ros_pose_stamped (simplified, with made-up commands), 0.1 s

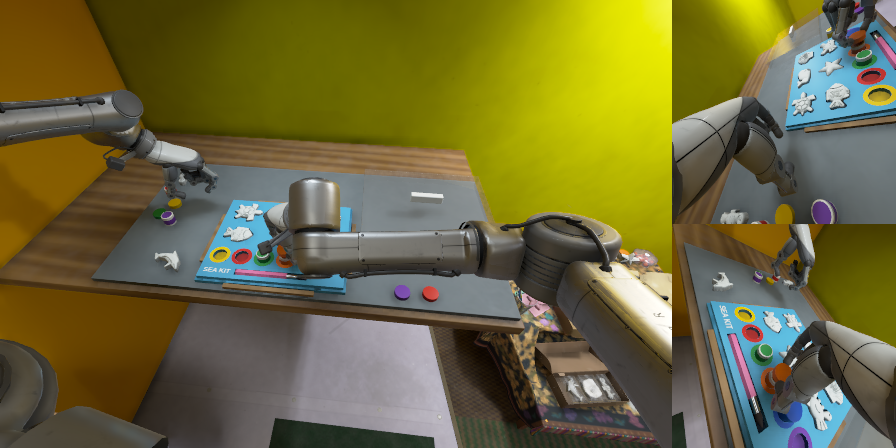R 496 241 62, 2 2 -100, 65 76 2, 16, tips 16 28 122, 18 71 123, 7 49 68, -11 47 60. L 595 513 76, 0 -1 -100, -63 78 0, 27, tips 15 -20 122, 17 -80 124, 6 -47 80, -11 -43 71. Base. Head 15 46. Camera 115 25 574, 68 18 -71, 26 -96 0
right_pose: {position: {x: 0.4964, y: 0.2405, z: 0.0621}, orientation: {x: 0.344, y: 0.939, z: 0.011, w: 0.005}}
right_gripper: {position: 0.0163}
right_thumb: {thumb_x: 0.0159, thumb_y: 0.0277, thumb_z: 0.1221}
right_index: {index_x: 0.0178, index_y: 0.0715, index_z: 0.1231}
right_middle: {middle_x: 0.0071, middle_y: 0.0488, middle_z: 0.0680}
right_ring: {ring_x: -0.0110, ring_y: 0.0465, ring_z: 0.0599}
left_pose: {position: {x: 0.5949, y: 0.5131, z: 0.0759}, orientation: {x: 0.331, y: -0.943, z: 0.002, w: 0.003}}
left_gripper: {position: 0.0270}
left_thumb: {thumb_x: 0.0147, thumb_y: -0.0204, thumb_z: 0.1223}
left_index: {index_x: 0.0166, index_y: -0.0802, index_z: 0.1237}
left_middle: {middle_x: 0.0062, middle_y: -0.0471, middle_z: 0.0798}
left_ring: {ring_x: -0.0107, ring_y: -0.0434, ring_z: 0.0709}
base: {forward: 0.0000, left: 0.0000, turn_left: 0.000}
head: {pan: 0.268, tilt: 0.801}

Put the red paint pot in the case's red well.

right_pose: {position: {x: 0.4961, y: 0.2404, z: 0.0621}, orientation: {x: 0.343, y: 0.939, z: 0.010, w: 0.005}}
right_gripper: {position: 0.0008}
right_thumb: {thumb_x: 0.0160, thumb_y: 0.0324, thumb_z: 0.1212}
right_index: {index_x: 0.0185, index_y: 0.0665, index_z: 0.1216}
right_middle: {middle_x: 0.0071, middle_y: 0.0489, middle_z: 0.0680}
right_ring: {ring_x: -0.0110, ring_y: 0.0457, ring_z: 0.0604}
left_pose: {position: {x: 0.6129, y: 0.5644, z: 0.0715}, orientation: {x: 0.431, y: -0.902, z: -0.001, w: -0.001}}
left_gripper: {position: 0.0273}
left_thumb: {thumb_x: 0.0149, thumb_y: -0.0206, thumb_z: 0.1223}
left_index: {index_x: 0.0165, index_y: -0.0802, index_z: 0.1237}
left_middle: {middle_x: 0.0067, middle_y: -0.0475, middle_z: 0.0795}
left_ring: {ring_x: -0.0107, ring_y: -0.0440, ring_z: 0.0703}
